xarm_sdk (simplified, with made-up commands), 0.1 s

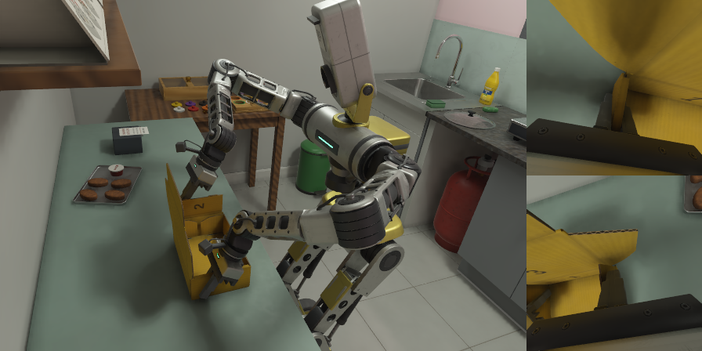R 502 -85 132, 55 2 -83, -4 -100 -5, 0. L 513 156 20, 52 -2 -86, -4 -100 1, 9. Base. Camera 703 813 742, -39 -78 -49, -91 41 7
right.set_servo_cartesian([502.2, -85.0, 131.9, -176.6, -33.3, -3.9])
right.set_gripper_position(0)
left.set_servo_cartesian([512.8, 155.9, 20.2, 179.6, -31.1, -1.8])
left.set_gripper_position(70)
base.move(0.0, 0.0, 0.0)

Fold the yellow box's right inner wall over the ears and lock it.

right.set_servo_cartesian([504.2, -81.5, 128.0, -180.0, -33.1, -2.0])
right.set_gripper_position(309)
left.set_servo_cartesian([512.6, 156.0, 12.0, 179.5, -32.1, -1.6])
left.set_gripper_position(0)
